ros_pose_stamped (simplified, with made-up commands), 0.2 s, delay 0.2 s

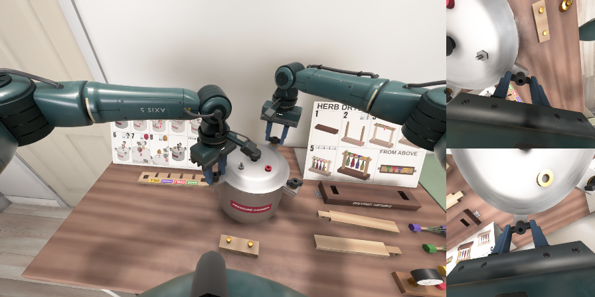R 589 -207 193, 0 0 -100, 48 88 0, 38. L 437 -2 194, 0 0 -100, -70 72 0, 38. Base. Camera 113 -4 568, 76 -4 -65, -6 -100 0
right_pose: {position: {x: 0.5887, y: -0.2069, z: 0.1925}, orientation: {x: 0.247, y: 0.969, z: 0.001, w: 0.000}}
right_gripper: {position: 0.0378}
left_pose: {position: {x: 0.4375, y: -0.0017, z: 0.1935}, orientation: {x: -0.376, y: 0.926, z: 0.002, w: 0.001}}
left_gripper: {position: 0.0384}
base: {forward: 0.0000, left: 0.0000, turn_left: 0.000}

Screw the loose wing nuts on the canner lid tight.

right_pose: {position: {x: 0.5887, y: -0.2084, z: 0.1924}, orientation: {x: 0.662, y: 0.750, z: 0.001, w: 0.001}}
right_gripper: {position: 0.0003}
left_pose: {position: {x: 0.4381, y: -0.0023, z: 0.1935}, orientation: {x: 0.061, y: 0.998, z: -0.003, w: 0.000}}
left_gripper: {position: 0.0286}
base: {forward: 0.0000, left: -0.0002, turn_left: -0.001}
